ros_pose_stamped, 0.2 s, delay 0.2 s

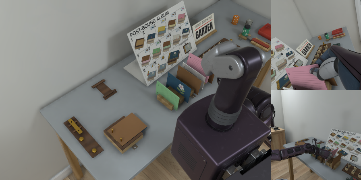R 457 -444 951, 90 16 -41, 18 -98 0, 0, tips 14 36 103, 14 47 105, 3 44 104, -11 41 101, -23 43 92. Base. Camera -155 359 1895, 55 -34 -77, -53 -85 0
pose: {position: {x: 0.4574, y: -0.4441, z: 0.9514}, orientation: {x: -0.835, y: -0.075, z: -0.543, w: 0.048}}
gripper: {position: 0.0000}
thumb: {thumb_x: 0.0139, thumb_y: 0.0358, thumb_z: 0.1033}
index: {index_x: 0.0139, index_y: 0.0467, index_z: 0.1054}
middle: {middle_x: 0.0033, middle_y: 0.0443, middle_z: 0.1041}
ring: {ring_x: -0.0106, ring_y: 0.0407, ring_z: 0.1009}
little: {little_x: -0.0231, little_y: 0.0429, little_z: 0.0916}
base: {forward: 0.0000, left: 0.0000, turn_left: 0.000}

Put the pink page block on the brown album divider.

pose: {position: {x: 0.4667, y: -0.4391, z: 1.0207}, orientation: {x: -0.814, y: -0.095, z: -0.567, w: 0.083}}
gripper: {position: 0.0001}
thumb: {thumb_x: 0.0137, thumb_y: 0.0618, thumb_z: 0.0895}
index: {index_x: 0.0161, index_y: 0.0281, index_z: 0.0968}
middle: {middle_x: 0.0042, middle_y: 0.0382, middle_z: 0.1011}
ring: {ring_x: -0.0097, ring_y: 0.0397, ring_z: 0.1009}
little: {little_x: -0.0231, little_y: 0.0431, little_z: 0.0918}
base: {forward: 0.0000, left: 0.0001, turn_left: 0.000}
